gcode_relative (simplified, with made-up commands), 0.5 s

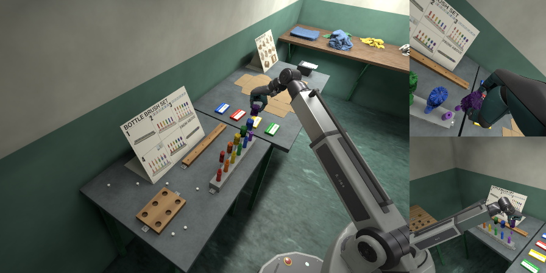R 657 -351 241, 0 0 -100, 99 -12 0, 13, tips 15 22 122, 16 66 123, 7 32 70, -8 28 65, -17 31 57. Base. Camera 353 583 874, 39 -64 -66, -82 -57 6

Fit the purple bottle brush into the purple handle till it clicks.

G91 G1 X-2.9 Y-1.4 Z-1.0 A0.0 B0.0 C0.0 S0.0
